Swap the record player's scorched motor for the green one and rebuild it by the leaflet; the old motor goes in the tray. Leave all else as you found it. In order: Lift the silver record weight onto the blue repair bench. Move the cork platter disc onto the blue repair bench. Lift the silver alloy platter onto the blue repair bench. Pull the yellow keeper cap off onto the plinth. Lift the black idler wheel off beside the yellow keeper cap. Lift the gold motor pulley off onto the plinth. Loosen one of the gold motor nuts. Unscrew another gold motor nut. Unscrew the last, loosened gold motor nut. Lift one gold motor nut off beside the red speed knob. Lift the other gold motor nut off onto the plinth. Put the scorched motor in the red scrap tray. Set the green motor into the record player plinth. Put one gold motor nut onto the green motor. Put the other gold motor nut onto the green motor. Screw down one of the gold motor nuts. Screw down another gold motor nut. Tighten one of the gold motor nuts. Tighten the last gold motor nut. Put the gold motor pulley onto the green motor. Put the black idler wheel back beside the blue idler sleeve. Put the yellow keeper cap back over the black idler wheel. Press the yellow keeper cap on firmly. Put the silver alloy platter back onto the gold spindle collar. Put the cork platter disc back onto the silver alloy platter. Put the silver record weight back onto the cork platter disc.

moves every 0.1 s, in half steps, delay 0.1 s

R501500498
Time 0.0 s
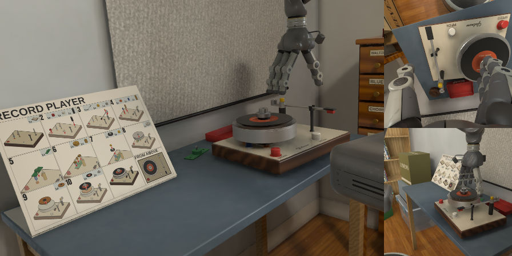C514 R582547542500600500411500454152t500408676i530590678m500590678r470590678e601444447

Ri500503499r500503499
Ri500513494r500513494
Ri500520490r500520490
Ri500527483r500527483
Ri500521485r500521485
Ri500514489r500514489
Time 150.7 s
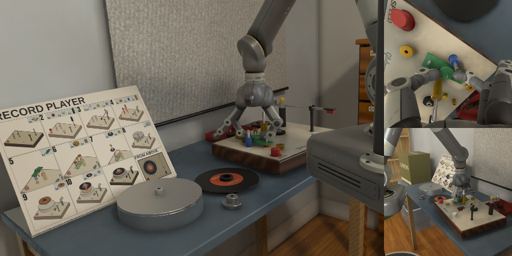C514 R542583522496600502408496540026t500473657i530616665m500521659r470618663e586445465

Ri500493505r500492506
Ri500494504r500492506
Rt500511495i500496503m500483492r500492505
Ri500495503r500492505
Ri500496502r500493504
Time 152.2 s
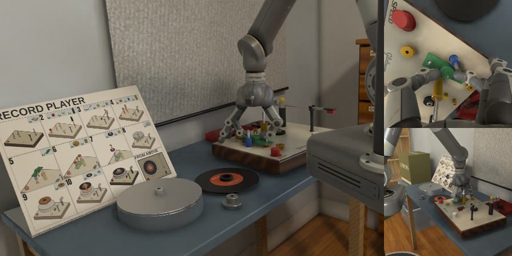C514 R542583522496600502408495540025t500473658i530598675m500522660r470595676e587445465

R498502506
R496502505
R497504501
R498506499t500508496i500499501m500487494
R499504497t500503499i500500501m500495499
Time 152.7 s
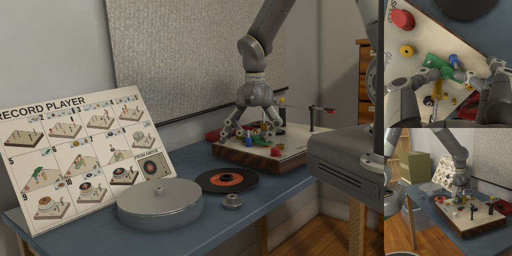C514 R542583523496600502408496540025t500473658i530595676m500522660r470595676e586445465

Rt500499500i500500499m500501500
Rt500498500i500500499m500502500
Rt500497500m500503500
R500502500t500496500i500501500m500504500
Rt500495500i500515493m500506500r500514492
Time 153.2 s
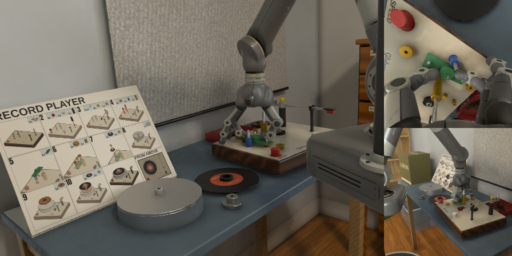C514 R542584522496600502408496540033t500469658i530596675m500526660r470596676e586445465

Rt500497500i500517491r500520488
Rt500499500i500519488m500503500r500522486
Ri500515490r500515489
Rt500501500i500511492r500510492
Ri500507494r500506495
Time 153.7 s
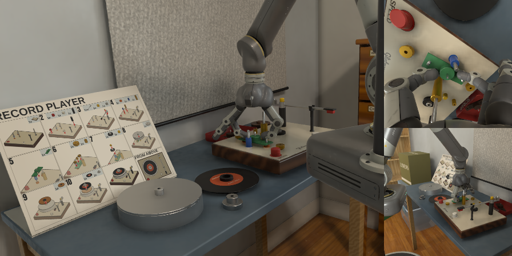C514 R542584522496600502408495540039t500468657i530622660m500530660r470620660e586445465

Rr500504497
Ri500505496
hold
Ri500504496
Ri500501499
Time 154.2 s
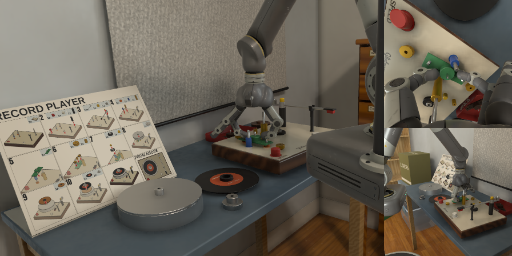C514 R542584522496600502408496540038t500468658i530625657m500530660r470625657e586445465

hold
R500496500
R500482500
R500462500
R501438498
R499422502
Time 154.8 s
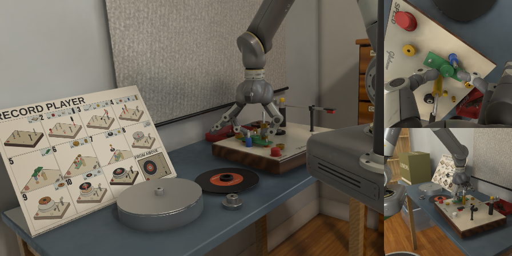C514 R542578522496600502408495540038t500468658i530625657m500530660r470625657e588442460

R497416509
R493422514498498499500t500504500m500496500
R490446518498486499500t500502500i500499501m500497499
R489474519500474500500t500505498i500496504m500492497r500497502
R490492522500468500500t500499500i500499500m500498500r500500499
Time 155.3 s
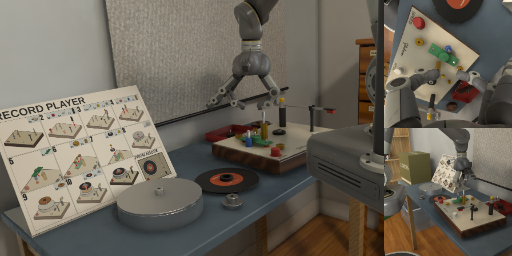C514 R540559525496600502406495533033t500470657i530624657m500527659r470624657e590440454

R491498520498464499500t500504499i500498501m500493498r500498501
R488500521500464500500t500501501i500503497m500501502r500503498
R488504523500464500500t500503499i500504497m500496499r500500501
R488508523501464498500t500500501i500503497m500503502r500501499
R485512524502466501500i500505496
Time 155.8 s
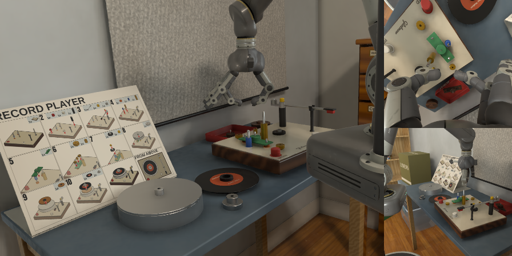C514 R537559532496600499400496496026t500473657i530622660m500522659r470624658e589443461

R486514523502466501500
R491514520500464500500
R491514518500464500500
R492516516500466500500
R490524516502472501500
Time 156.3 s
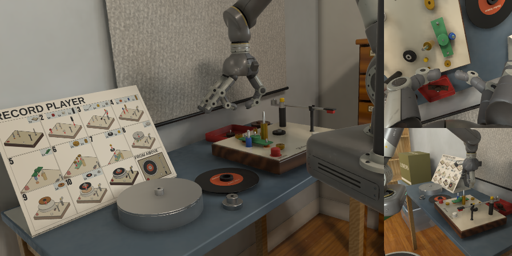C514 R534563537496600498406496465029t500473658i530625657m500525660r470624657e588447470

R490534518502480501500
R490546518500490500500
R491554514
R495552507
R499542504
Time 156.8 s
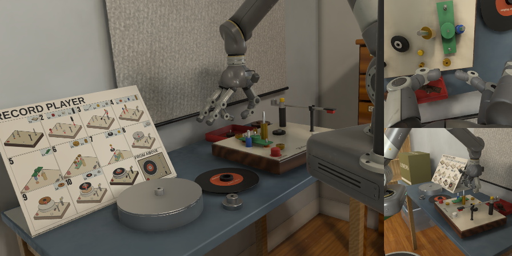C514 R531575541497600498411496454029t500473658i530625657m500525660r470624657e586453479

R501524503
hold
hold
hold
hold
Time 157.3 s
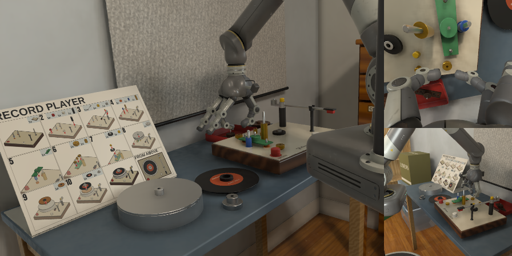C514 R531579542496600498411496454029t500473658i530625657m500525660r470624657e585454480

hold
hold
R501512498
R499524497
R499528497
R501524498t500505500m500496500
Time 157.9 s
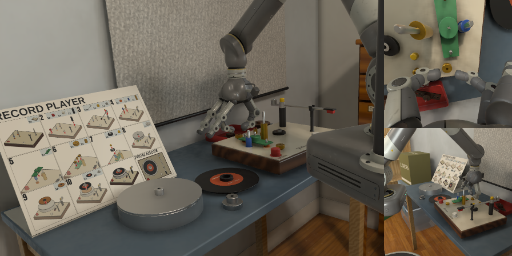C514 R531584541496600498411496454029t500473658i530625657m500525660r470624657e585455482

R501516498t500506500m500495500
Rm500495500
Rm500495500
Rt500497500m500495500
Rt500498499m500499499
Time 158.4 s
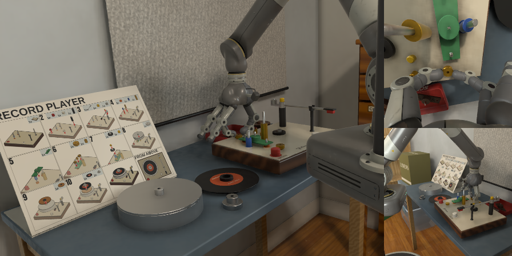C514 R531585541496600498411496454018t500477658i530625657m500519661r470624657e584456482

Rt500501499i500497502m500497498r500498502
Rt500504499i500494505m500495498r500495504
Rt500504499i500493506m500495498r500493506
Rt500505498i500492506m500494497r500492506
R500502500t500505498i500492506m500492497r500492506
Rt500506498i500492506m500491496r500492506
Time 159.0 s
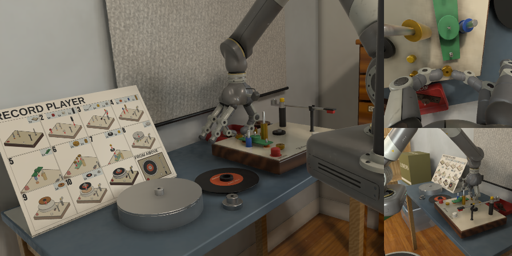C514 R531585541496600498411496454018t500477658i530616664m500518660r470616663e584456482

Ri500492505r500492505
R500492500t500507497i500492505m500490495r500492505
R500472500i500492505r500492505
R505456485i500492505r500492505
R515450459i500493504r500492504
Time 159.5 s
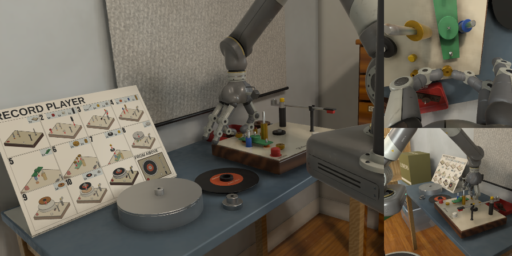C514 R531580540496600498411496454017t500477658i530603673m500518660r470603672e586453479

R518464449r500493504
R514490460r500494503
R508508477
Ri500498501
hold
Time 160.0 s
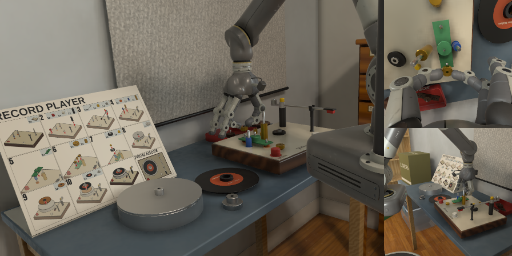C514 R534576531496600498411496454017t500477658i530598675m500518660r470595676e588448471

R500500500
hold
hold
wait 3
R503506499
R503512499
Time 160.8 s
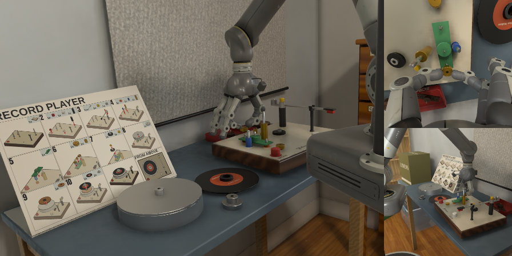C514 R535577531496600498411496454017t500477658i530597676m500518660r470595676e588448472

R503514499
R500514500
R500514500
R500512500
R500506500
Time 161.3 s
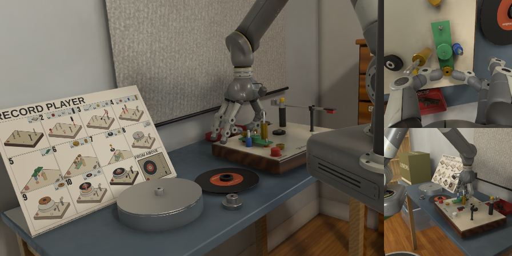C514 R535581531496600498411496454017t500477658i530597676m500518660r470595676e587450474

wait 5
Rt500503499m500495498
Rt500501500m500499500
Rt500498500m500502500
Rt500497500m500503500
R500500500t500495500m500505500
Rt500495500i500508496m500506500r500508496
Rt500498500i500516491r500517491
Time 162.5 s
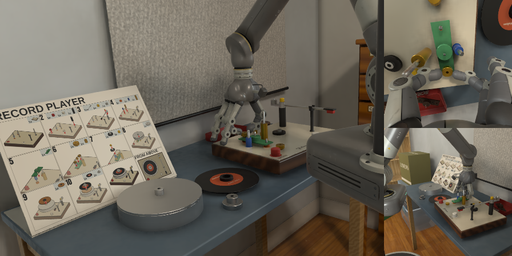C514 R535581531496600498411496454024t500474658i530597676m500522660r470595676e587450474

Ri500516490r500517490
R500496500i500512491r500516489
R500480500i500510492r500513490
R500460500i500511491r500511491
R501436498
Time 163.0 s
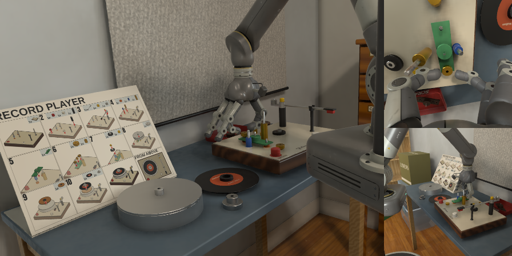C514 R535576531496600498411496454029t500473658i530620661m500525660r470621660e588448471

R503420497r500504497
R511424487500504500500i500502498
R523438472500506500500
R542470447498510499500
R560502426498514499500
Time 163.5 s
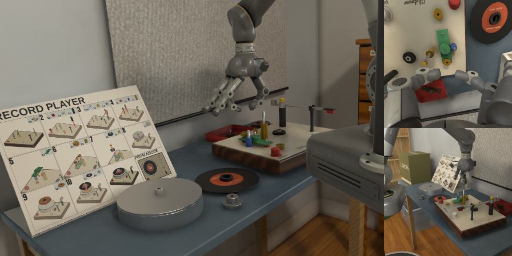C514 R538559526496600499410496457029t500473658i530624657m500525660r470625657e593441456

R569516418498516499500
R567518420498514499500
R555526435500512500500
R540536453501508498500
R521550476499504497500
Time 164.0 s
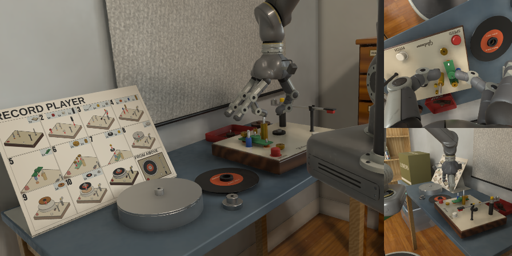C514 R555565506495600500405496469029t500473658i530624657m500525660r470625657e596436437

R505560493
R499558502
R500544500
R501522498
R500506500
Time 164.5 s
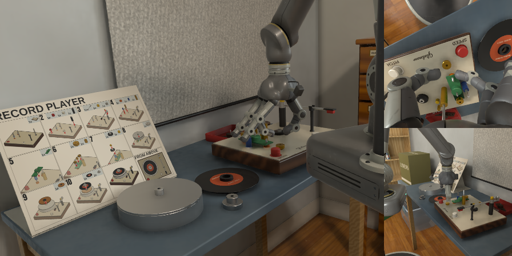C514 R556579504496600499405496470029t500473658i530624657m500525660r470625657e595438447

hold
hold
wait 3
R500512500
R501524498
R500528500
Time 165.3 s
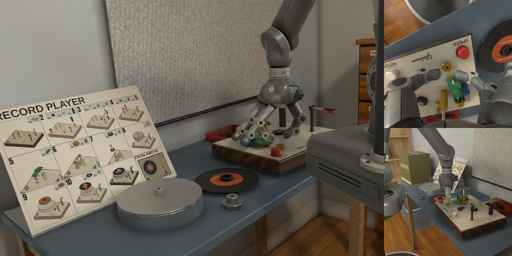C514 R556581504496600499405496470029t500473658i530624657m500525660r470625657e594438450

R501524498t500504500m500496500
R501516498t500505500m500495500
Rt500505500m500495500
Rt500504500m500495500
Rt500498500m500495500
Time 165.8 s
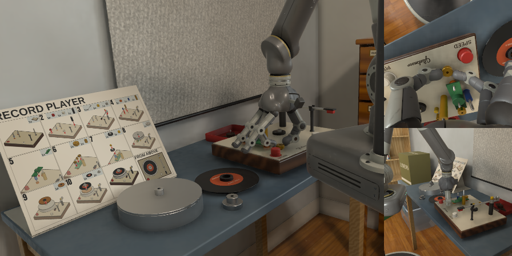C514 R557585504496600499405496470018t500478658i530624657m500519660r470625657e594439453

Rm500495500
Rt500500499i500499501m500498499
Rt500504498i500496504m500497498r500497502
Ri500494505m500498498r500495504
Rt500505498i500492506m500496498r500494505
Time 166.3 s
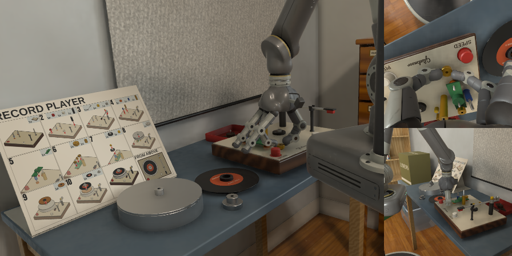C514 R557585504496600499405496470018t500477658i530621660m500517660r470621660e594439453

Rt500505498i500492506m500494497r500492506
R499498502t500506498i500492506m500493497r500492506
R499482504i500492505r500492506
R493462508t500506497i500492505m500491496r500492505
R476452525t500507497i500492505m500490495r500492505
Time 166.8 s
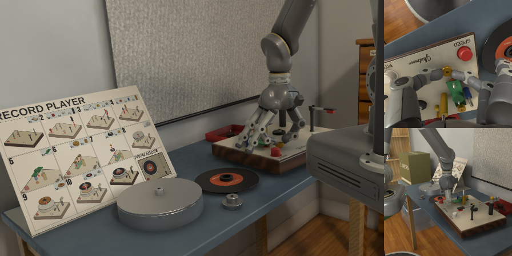C514 R556581505496600499405496470017t500477658i530608669m500518661r470610668e594439450

R461454544i500492504m500489495r500492505
R464480542i500492504r500492505
R475504529i500492504r500493504
R488508515
R496502505
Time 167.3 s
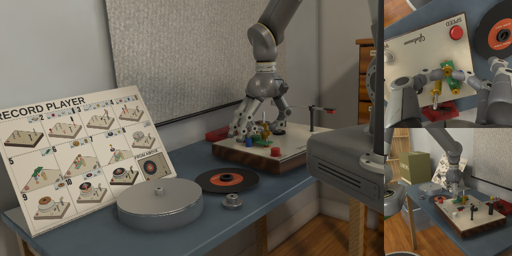C514 R548576514497600499405496470017t500478658i530597675m500518661r470599675e593440455

Ri500498501m500489494r500497501
hold
hold
Ri500499501r500498501
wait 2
R501506498
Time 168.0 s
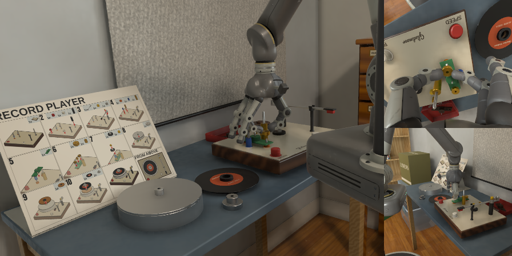C514 R548576514496600499405496470017t500478658i530595676m500518661r470595676e593440455

R501512496
R501514498
R501514498
R502514501
R502512501
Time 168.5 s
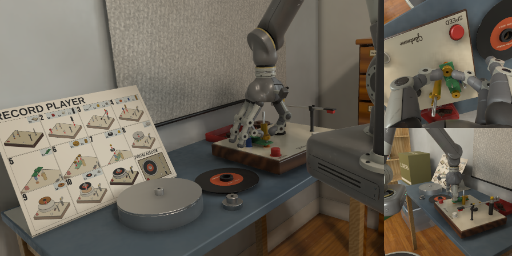C514 R549580513496600499405496470017t500478658i530595676m500518661r470595677e592441457

R500506500
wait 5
Rt500503498m500494497
Rt500501500m500499500
Rt500498500m500502500
Rt500497500m500503500
R500500500t500495500m500505500
Rt500495500i500509496m500506500r500509496
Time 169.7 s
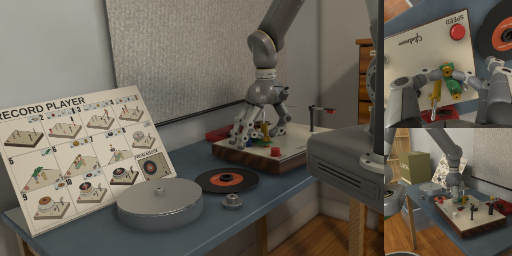C514 R549581513496600499405496470021t500476658i530595676m500520661r470595677e592441458

Rt500497500i500517491r500517491
Rt500499500i500521487r500521487
R500498500i500518487r500518487
R500482500r500512491
R500462500t500497500i500508493m500503500r500508493
